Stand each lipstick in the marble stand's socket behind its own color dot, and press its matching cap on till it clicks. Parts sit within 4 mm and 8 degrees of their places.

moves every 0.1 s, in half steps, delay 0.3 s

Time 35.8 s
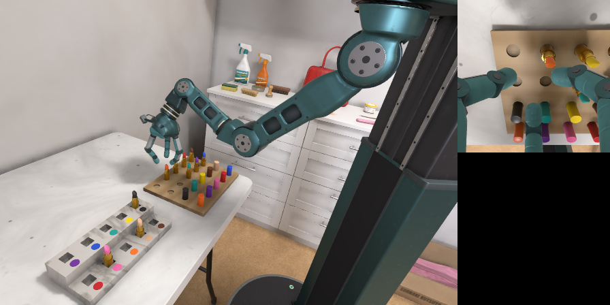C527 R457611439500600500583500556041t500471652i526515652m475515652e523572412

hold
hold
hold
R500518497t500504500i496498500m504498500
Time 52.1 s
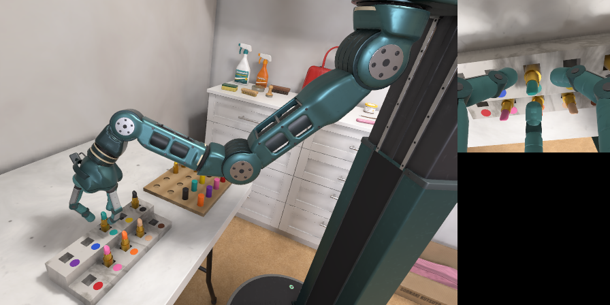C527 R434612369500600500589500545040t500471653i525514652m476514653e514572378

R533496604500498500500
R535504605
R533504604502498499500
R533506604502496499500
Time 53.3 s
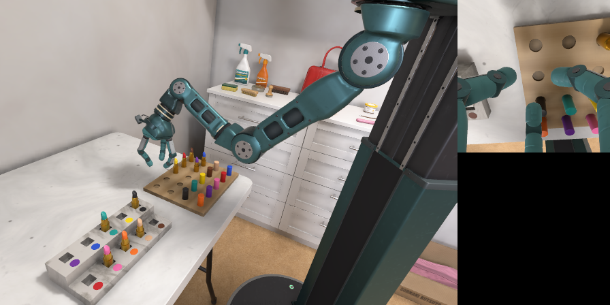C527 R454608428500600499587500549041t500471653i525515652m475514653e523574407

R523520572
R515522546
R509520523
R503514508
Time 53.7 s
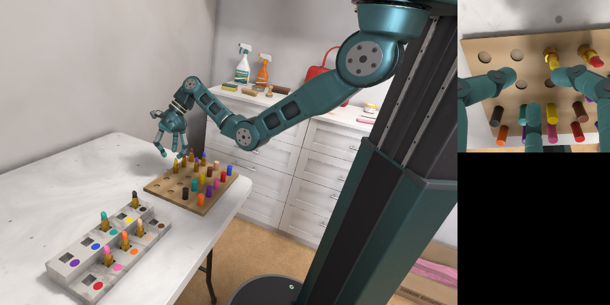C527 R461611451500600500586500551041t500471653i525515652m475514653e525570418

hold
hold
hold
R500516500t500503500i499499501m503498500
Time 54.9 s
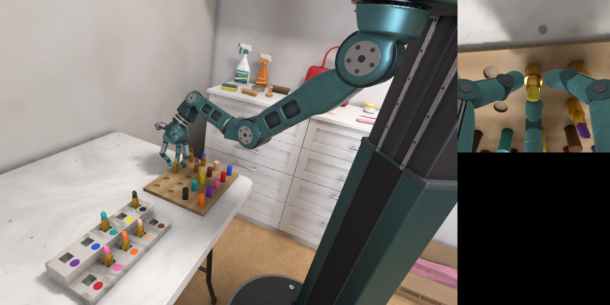C527 R463624456500600500586500550024t500481653i518511653m482510653e526569420

Rt500506499i494497499m506497499
Rt500503498i495497497m505497497
Rt500508495i489494493m511494493
Rt500512493i484491489m516491489
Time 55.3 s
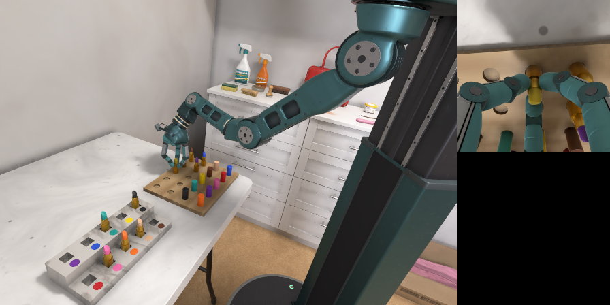C527 R463625456500600500586500550012t500487653i513508654m487508654e526570420

R500498500t500513493i483490489m517490489
R500484500
R498466494i484491490
R491456470
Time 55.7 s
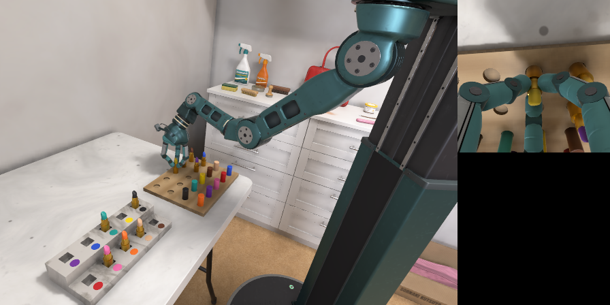C527 R463625456500600500586500550010t500488652i512507652m488507652e526570420

R484454443
R478456423
R474460411
R472466405500502500500
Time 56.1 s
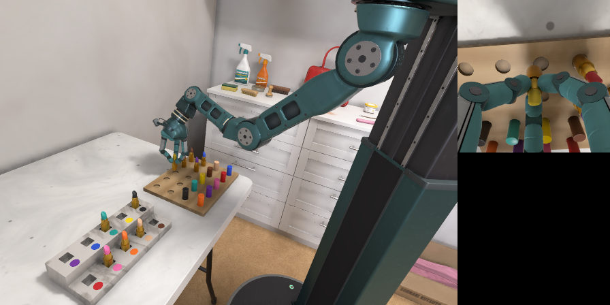C527 R461618452500600500586500550010t500488652i512507652m488507652e526570419

R472466405
R473468406
R471468406
R471468406
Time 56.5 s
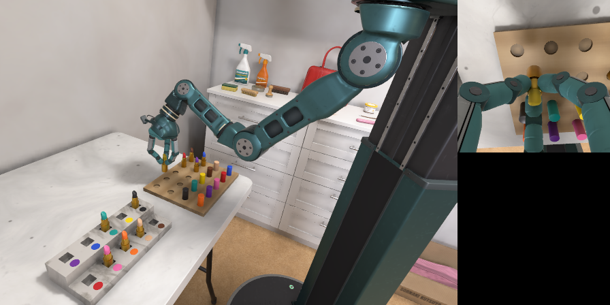C527 R456609433500600501587500550010t500488652i512507652m488507652e524574410

R472466405497502500500
R472466405
R471470406500502500500
R471478406
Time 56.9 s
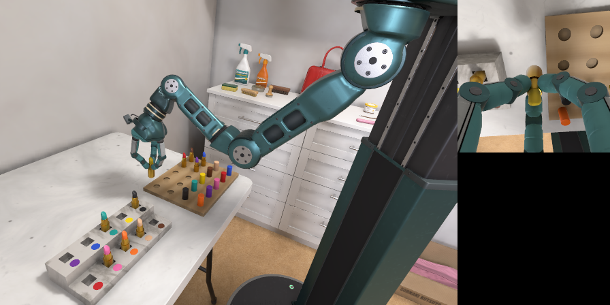C527 R450602412500600500587500550010t500488652i512507652m488507652e521575401

R473490406
R477516418
R482542437
R490558461
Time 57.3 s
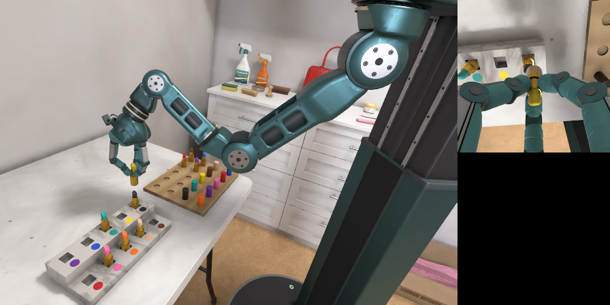C527 R444597392500600500588500548010t500488652i512507652m488507652e515573391

R493560480498502501500
R498548494
R500532500
R500516500
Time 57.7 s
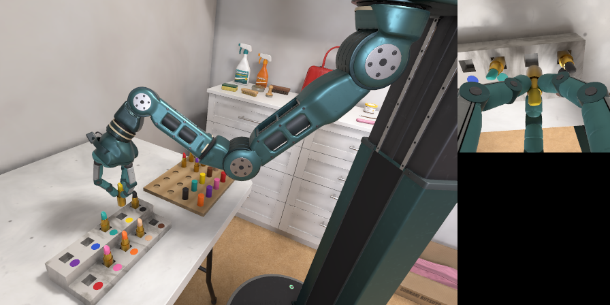C527 R440606380501600500588499548010t500488652i512507652m488507652e515574384

hold
hold
hold
hold
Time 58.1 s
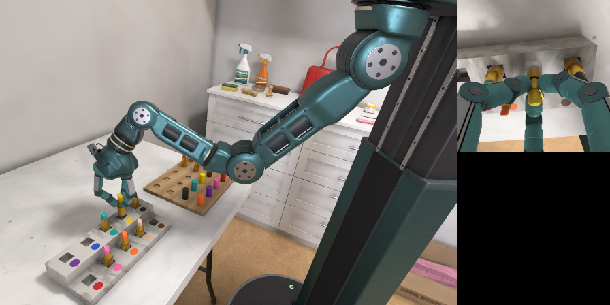C527 R440612379500600500588500548010t500488652i512507652m488507652e518576384

hold
R500504500
R498508501
R498510501
R500510500
R500512500
R500512500
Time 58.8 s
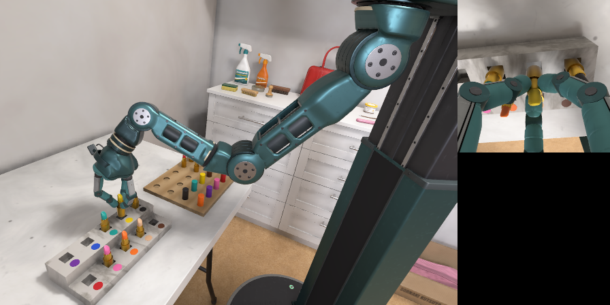C527 R440612379500600500588500548010t500488652i512507652m488507652e518576384

R500510500
R500510500
R500512500
R500512500
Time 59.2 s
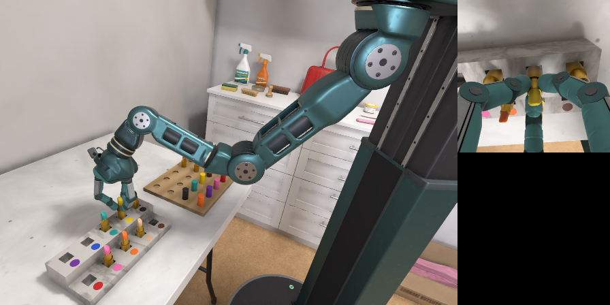C527 R440615379500600500588500548010t500488652i512507652m488507652e518576384

hold
hold
hold
R500502500t500506497i492495496m508495496
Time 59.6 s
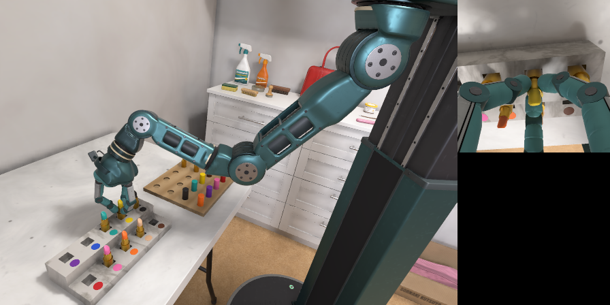C527 R440617379500600500588500548010t500488652i512507652m488507652e519576384

Rt500499500i499500500m501500500
Ri501500500m499500500
Rt500499500i501501500m499501500
R500502500t500498500i502501500m498501500
R500498500t500497500i502501500
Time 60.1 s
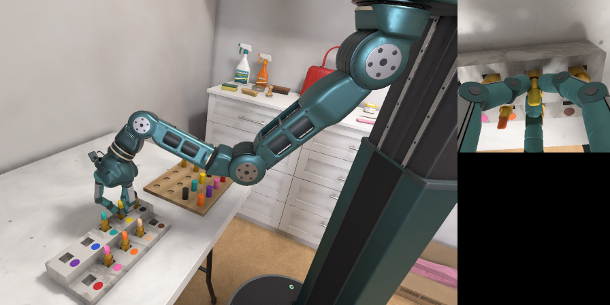C527 R440618379500600500588500548012t500486652i513507653m487507653e519576384

R500488500t500491500i507504500m493504500
R501476502t500487500i511506500m489506500
R503456505
R508438514t500494500
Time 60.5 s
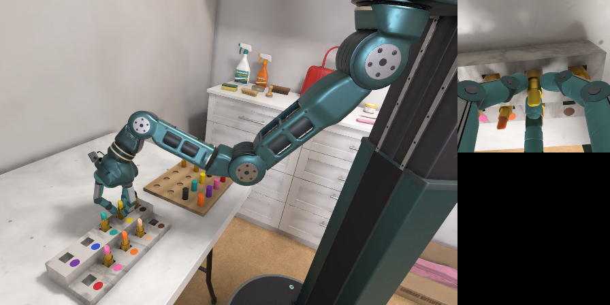C527 R440618379500600500588500548017t500483652i515509653m485509653e519576384

R519436541
R533448567502498499500
R545472585
R551494596
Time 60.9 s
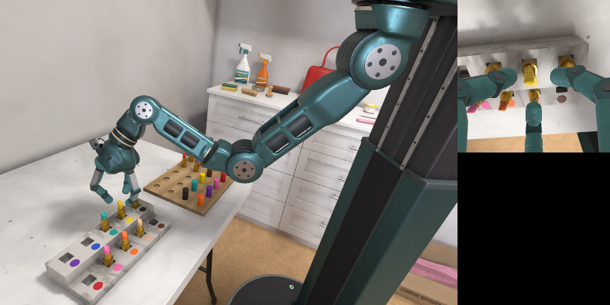C527 R441609381500600500588500548040t500472652i525514653m476514653e518575384

R551506601
R551510601500498500500
R550510599
R552512598
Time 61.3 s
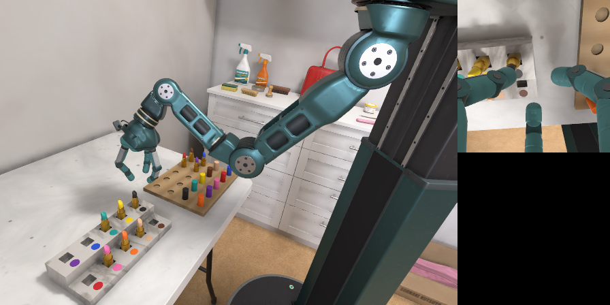C527 R451602401500600500588500548042t500471652i525515653m475515653e521577392

R553512600
R551512601
R551510601499498498500
R551510601
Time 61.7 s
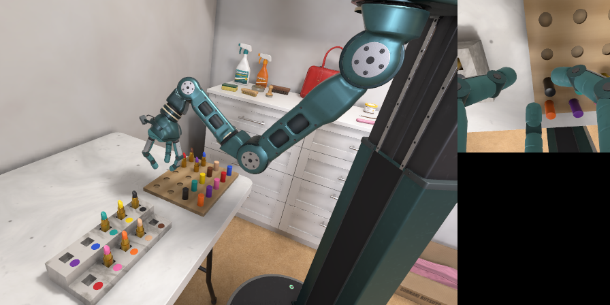C527 R462605422499600500587501549042t500471652i525515653m475515653e527579402

R550512599502498499500
R549516595
R543520582
R534524566
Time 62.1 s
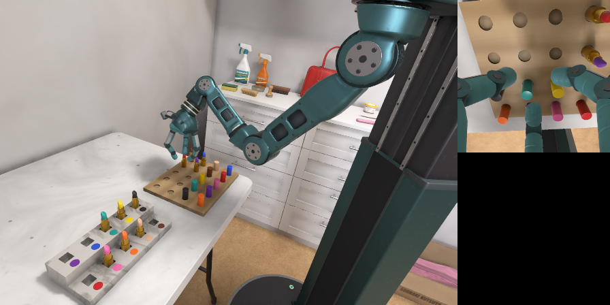C527 R473607444500600499587501550042t500471652i525515653m475515653e532578412

R521524544
R511522522
R505514507
hold
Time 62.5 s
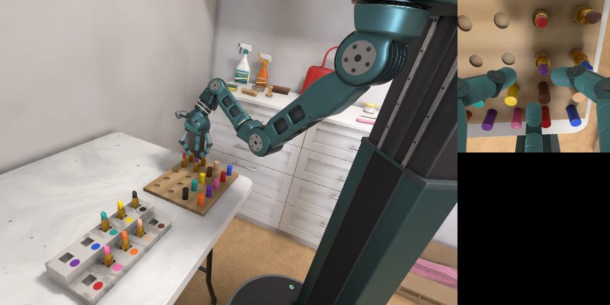C527 R482612461500600500586500550042t500471652i525515653m475515653e536575421

R500500500
R500500500
R500504500t500503500i497498500m503498500
R500518500t500505500i495497500m505497500
R500534500t500505500m505497500
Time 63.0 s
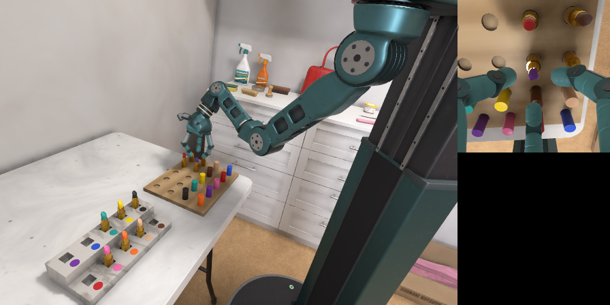C527 R482614462500600500586500551042t500471652i525515653m475515653e537575422

R500540500t500505500i495497500m505497500
R500540500t500505500i495497500m505497500
R500532500t500505500i495497500m505497500
R500520500t500505500i495497500m505497500
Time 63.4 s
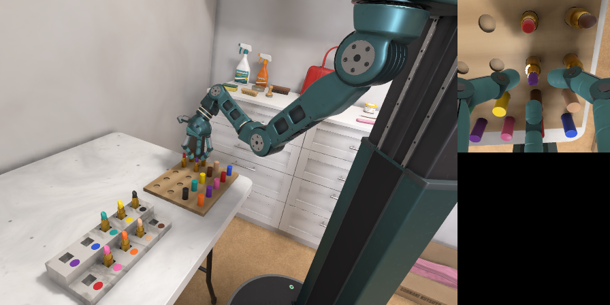C527 R482617462500600500586500550034t500475652i522513653m478513653e537576421

R500508500t500505500i495497500m506497500
Rt500505500i495497499m506497499
Rt500505500i495497499m506497499
Rt500501499i499499499m502499499
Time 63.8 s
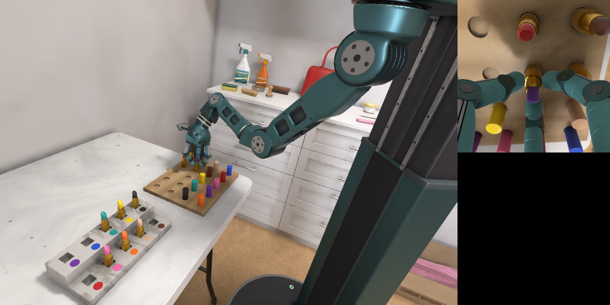C527 R482625463500600500586500550020t500482652i516509653m484509653e538576420

Rt500505497i493496496m508495495
Rt500510494i487493492m514492491
Rt500514493i483490490m517490489
R500498500t500513494i484491491
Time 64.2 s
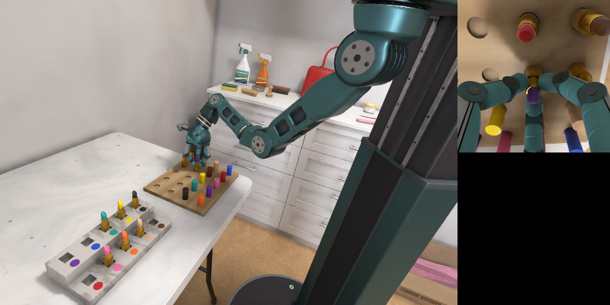C527 R482625463500600500586500550013t500485653i513507653m488507654e538576420

R499482498t500510495i487492493m514492492
R498460497t500508496i489494494m512493493
R490434482m512493494
R481420462
